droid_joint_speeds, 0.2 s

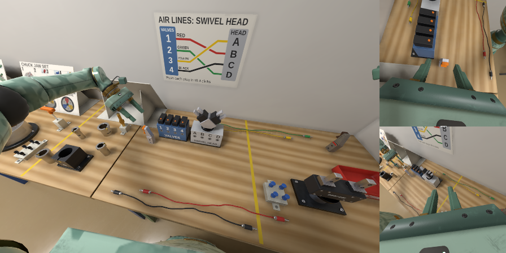R joints 89 82 -43 114 -97 92 -29, 429 -329 1334, 58 49 -65, 65 -76 0, 26. L joints 97 47 -110 54 -67 100 -134, 542 318 1052, -12 -65 -75, -98 18 0, 56. Torso joints 393. Base. Camera 128 11 1432, 70 10 -71, 14 -99 0

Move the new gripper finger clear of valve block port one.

[0.00, 0.00, 0.00, 0.00, 0.00, 0.00, 0.00, 0.77, -0.17, -0.23, -0.07, -0.34, -0.09, 0.24, -0.51, 0.49, 0.000, 0.000, 0.000, 0.00]
